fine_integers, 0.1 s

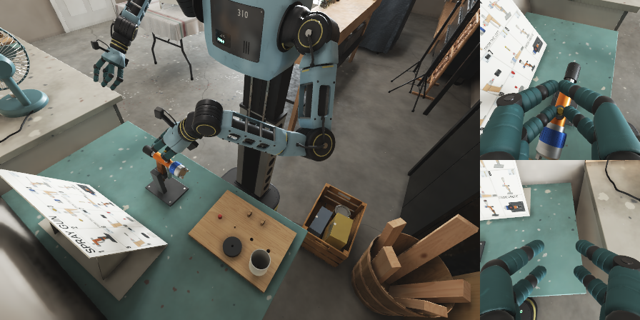R 380 -440 1070, 71 3 -71, 3 -100 -1, 36, tips 19 -26 131, 19 26 131, -19 26 131, -19 -26 131. L 453 9 1070, 27 -67 -69, -93 -38 0, 0, tips 19 5 131, 19 -9 130, -19 -11 131, -19 12 131. Base. Camera 677 471 1559, -53 -40 -75, -64 77 4
38012,-44034,106968,-28793,-404,-11928,3614,1884,-2610,13090,1857,2624,13066,-1857,2567,13080,-1857,-2576,13104,45347,872,106951,21144,-14248,9020,0,1856,488,13069,1857,-916,13024,-1857,-1097,13132,-1857,1193,13100,0,0,0

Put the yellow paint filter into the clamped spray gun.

37993,-44011,106987,-28798,-413,-11944,3638,1889,-2633,13086,1857,2627,13038,-1857,2562,13058,-1857,-2577,13109,45342,870,106963,21143,-14247,9021,4488,1856,3488,13169,1857,-3616,13124,-1857,-3497,13132,-1857,3493,13100,-3,-7,-1
